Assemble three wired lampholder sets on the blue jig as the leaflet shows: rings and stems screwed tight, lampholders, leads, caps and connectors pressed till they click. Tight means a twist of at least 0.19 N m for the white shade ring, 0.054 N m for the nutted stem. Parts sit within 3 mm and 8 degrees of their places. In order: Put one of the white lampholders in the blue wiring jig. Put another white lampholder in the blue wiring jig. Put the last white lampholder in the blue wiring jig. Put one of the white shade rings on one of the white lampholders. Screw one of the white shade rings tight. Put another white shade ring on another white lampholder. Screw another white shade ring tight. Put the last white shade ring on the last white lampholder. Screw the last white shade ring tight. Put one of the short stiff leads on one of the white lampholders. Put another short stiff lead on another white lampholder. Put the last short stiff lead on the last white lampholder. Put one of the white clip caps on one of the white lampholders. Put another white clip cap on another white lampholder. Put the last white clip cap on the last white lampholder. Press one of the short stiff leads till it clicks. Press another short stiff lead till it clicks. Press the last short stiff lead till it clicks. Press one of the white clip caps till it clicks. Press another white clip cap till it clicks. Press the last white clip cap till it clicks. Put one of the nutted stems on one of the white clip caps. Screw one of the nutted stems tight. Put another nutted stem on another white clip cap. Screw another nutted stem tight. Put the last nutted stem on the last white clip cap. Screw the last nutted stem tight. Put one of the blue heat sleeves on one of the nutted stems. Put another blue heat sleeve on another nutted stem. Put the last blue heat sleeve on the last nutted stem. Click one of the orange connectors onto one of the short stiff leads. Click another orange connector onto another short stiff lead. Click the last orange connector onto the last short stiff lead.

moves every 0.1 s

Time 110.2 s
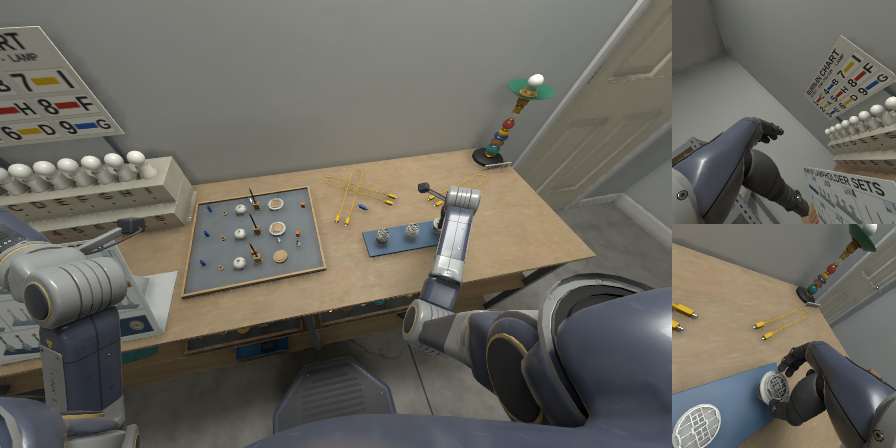C553 R591656371501600500552499585042t515518624i524575625m506575625r490540566l479539560e552627278 L372578299424562519554576464096t515512623i521394624m504394625r487393622l472396602e415623226 E489553

R501500499501445501500e542498493
R501501499500444501500e546492503
R502500498500443501500
R503500498500442501500
R502499499500442501500
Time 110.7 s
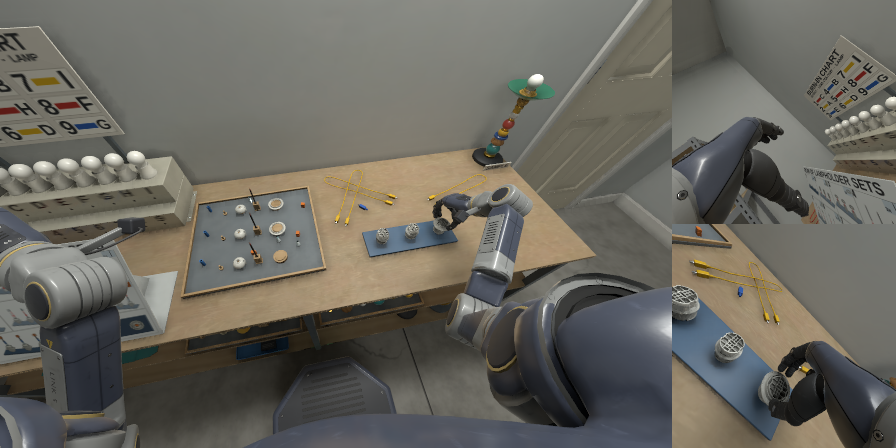C553 R591656371500600501451499587042t515518624i524575625m506575625r490540566l479539560e573622283 L372578299424562519554577464096t515512623i521394624m504394625r487393622l472396602e414623226 E489553

R502499499500444501500
R502500498500454502500
R502503498500475501500
R501505498500500500500
R500503498500527500500
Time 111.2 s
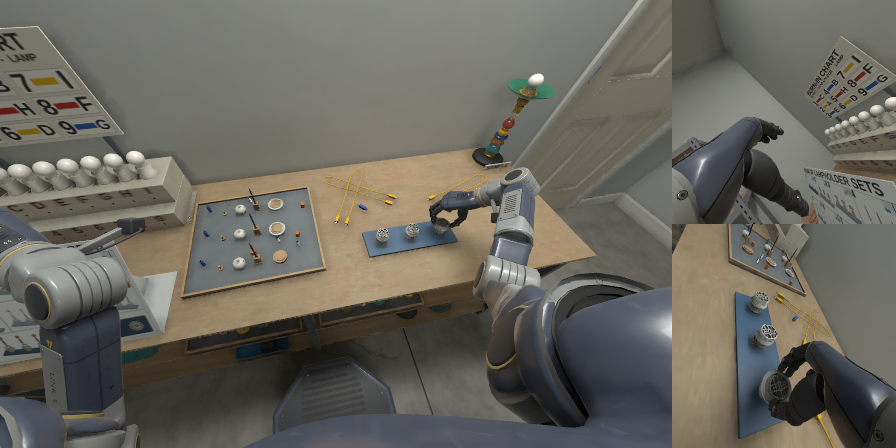C553 R591658371498600501410498543042t515518624i524575625m506575625r490540566l479539560e583610295 L372578299424562519553577464096t515512623i521394624m504394625r487393622l472396602e414623226 E489553

R500502498500546500500
R500502499499556500500
R500502499499559500500m500500501
R501502499500558500500
R501501499500556500500e463515481
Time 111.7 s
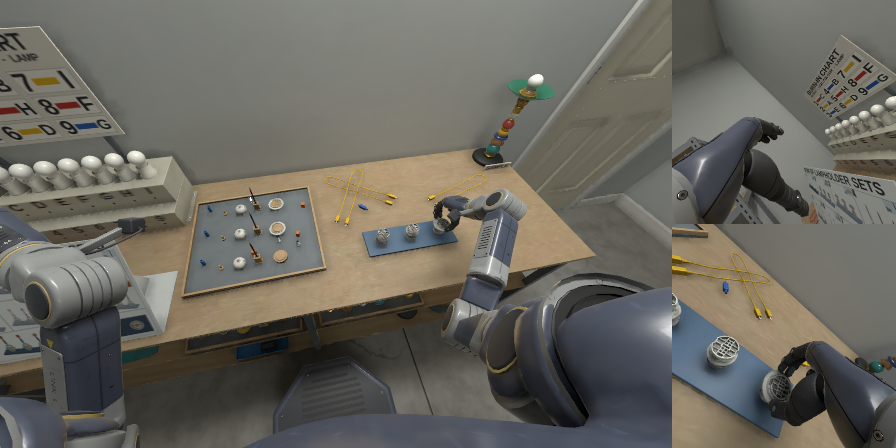C553 R591658371499600502485498599043t515518624i524575625m507576625r490540566l479539560e567626278 L372578299424562519554576464096t515512623i521394624m504394625r487393622l472396602e415623227 E489553

R501501499500556500500m499500501e459509493
R501502499500556499500e459503503
R502502498500556499500e461497514
R502502498499555500500e468491523
R501502498499556500500m500499500
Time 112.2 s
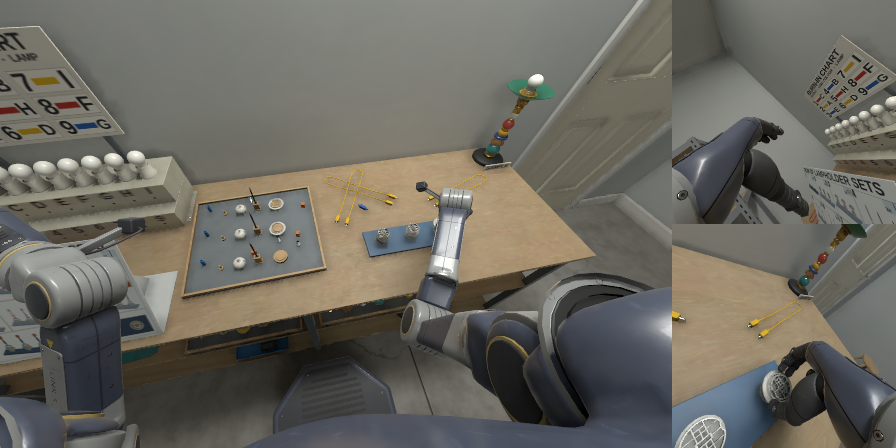C553 R591658372501600502576498565043t515518624i524575625m506576626r490540566l479539560e548626281 L372578299424562519554576464096t515512623i521394624m504394625r487393622l472396602e415623226 E489553

R501503498499559500500
R501503498499560500500m500498500
R501502498499559500500
R501500498499550500500m499497500
R500496498500528500500
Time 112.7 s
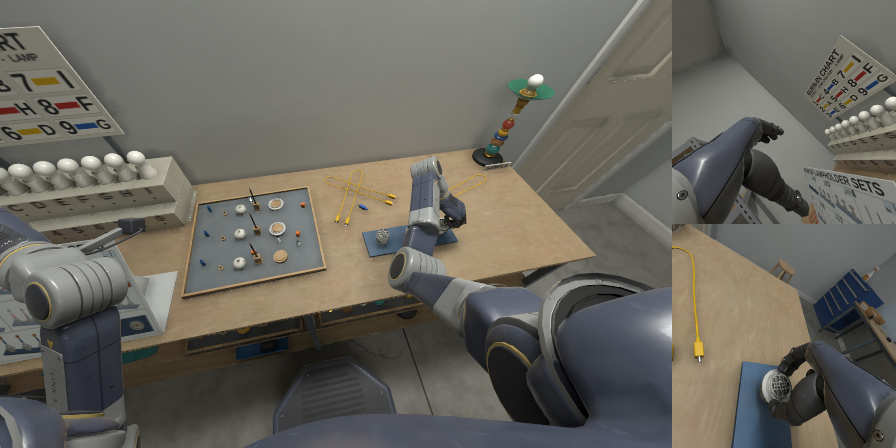C553 R591658371502600499595498468043t515518624i524575625m506577625r490540566l479539560e543611304 L372578299424562519554576464096t515512623i521394624m504394625r487393622l472396602e415623226 E489553

R500493498500500500500
R501494498500471500500
R501497498500451500500m501501500
R500499498500443500500
R500499499501441500500
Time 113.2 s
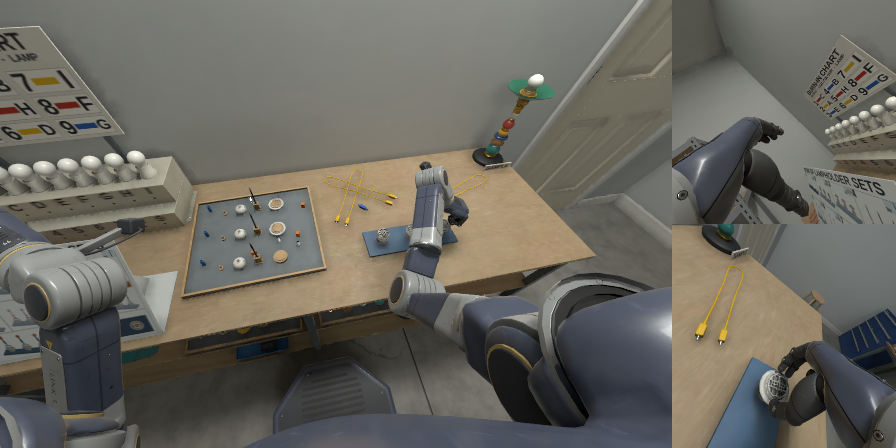C553 R591657371501600500598499522042t515518624i524575625m506575625r490540566l479539560e544621290 L372578299424562519554576464096t515512623i521394624m504394625r487393622l472396602e415623226 E489553

R502499499501442500500e517520462
R502499499501443500500e528514470
R501499499501444500500e535508478
R501500499501445500500e539501487
R501500500501445501500e544495497
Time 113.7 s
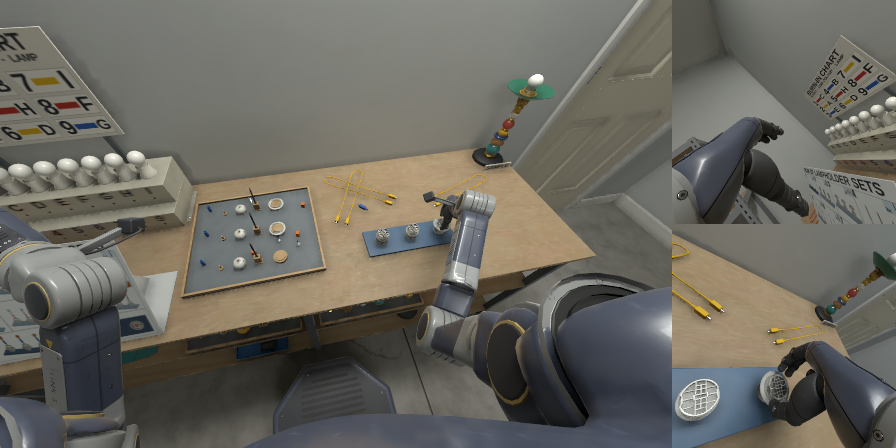C553 R591656371501600501527498596042t515518624i524575625m507575625r490540566l479539560e558628276 L372578299424562519554576464096t515512623i521394624m504394625r487393622l472396602e415623226 E489553

R501501499500444501500e546489507
R503500498500443501500
R503500498500442501500
R502499499500442501500
R502498499500444501500
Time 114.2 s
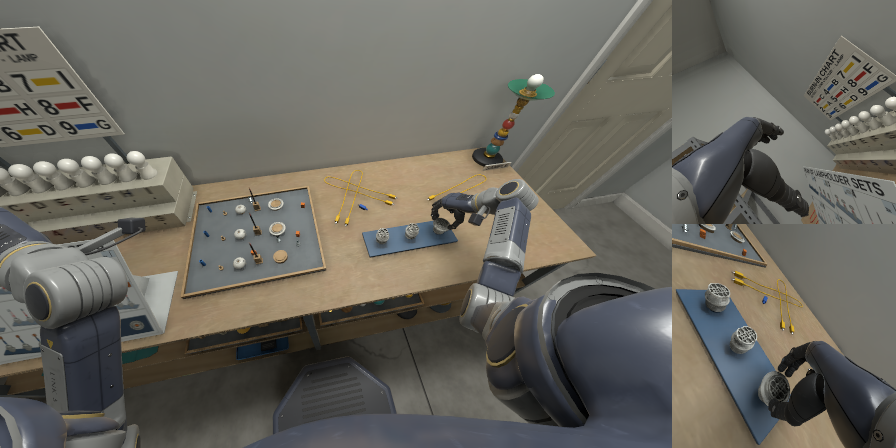C553 R591657371500600501428499570042t515518624i524575625m507575625r490540566l479539560e580617287 L372578299424562519553577464096t515512623i521394624m504394625r487393622l472396602e415623226 E489553

R502497498500460501500
R501497498500482501500
hold
hold
R500500499
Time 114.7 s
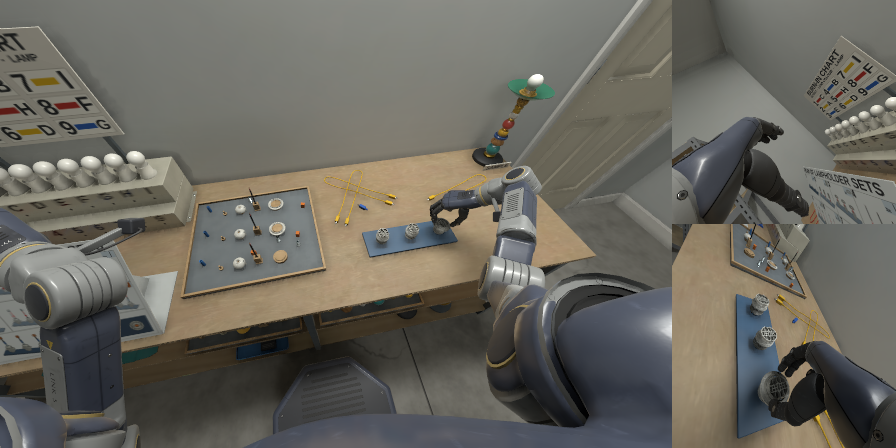C553 R591657371498600501408498539042t515518624i524575625m507575625r490540566l479539560e585608295 L372578299424562519553577464096t515512623i521394624m504394625r487393622l472396602e415623226 E489553

R501504499
R500507499500504500500
R500505499500522500500
R500502499500541499500
R500502498500553500500
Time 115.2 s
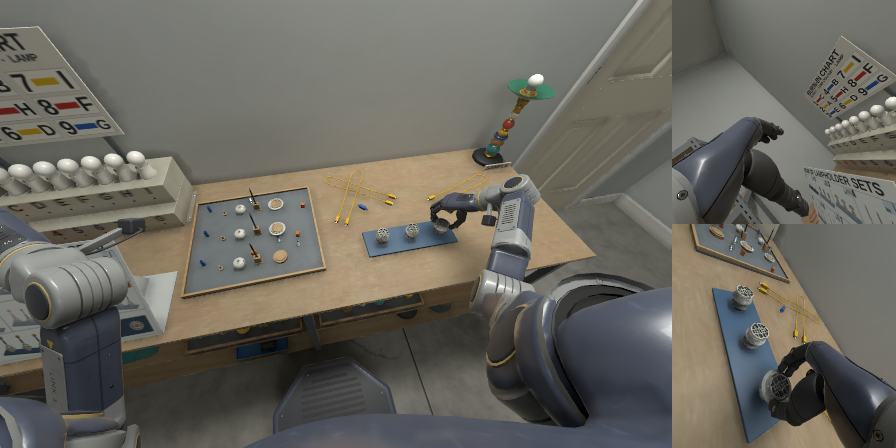C553 R591658371499600501425498566042t515518624i524575625m507575625r490540566l479539560e581616288 L372578299424562519554576464096t515512623i521394624m504394625r487393622l472396602e415623226 E489553

R500502498500558500500
R500502499499559500500
R499501500500558500500m499500501e459517481
R500501500500557500500e455511492
R501502499500556500500m499501501e458505502
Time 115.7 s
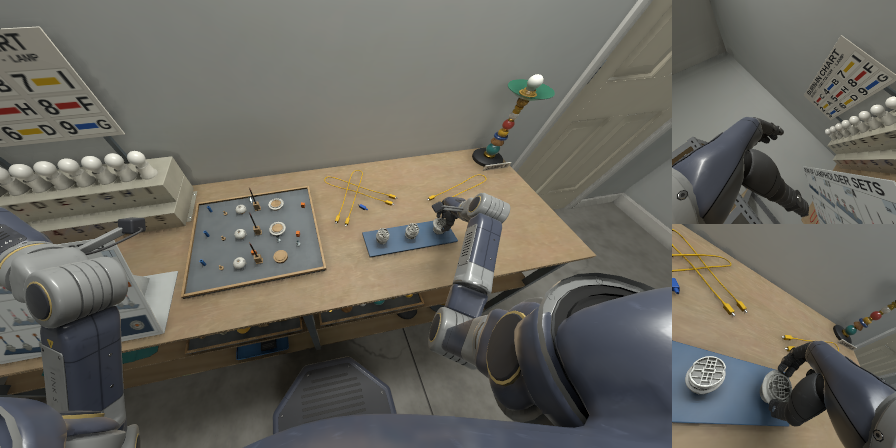C553 R591658372500600502521498598042t515518624i524575625m506575625r490540566l479539560e560628275 L372578299424562519554576464096t515512623i521394624m504394625r487393622l472396602e415623227 E489553

R502502498500555499500e461499512
R501502498499555499500e467493521
R500503498499556500500
R500503499499558500500
R501503498499560500500
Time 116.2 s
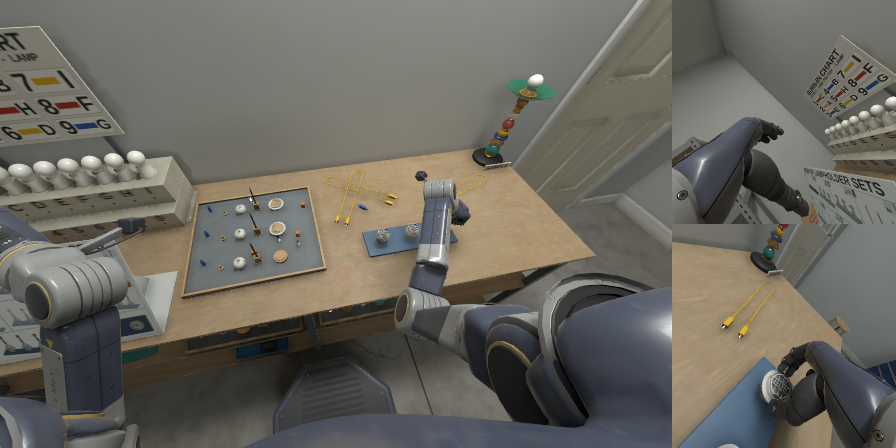C553 R591658372501600501595498531043t515518624i524575625m506576625r490540566l479539560e545623288 L372578299424562519554576464096t515512623i521394624m504394625r487393622l472396602e415623227 E489553

R501503498499559500500
R500501498499553500500
R500497498499532500500
R500494498500506500500
R501494498500476501500
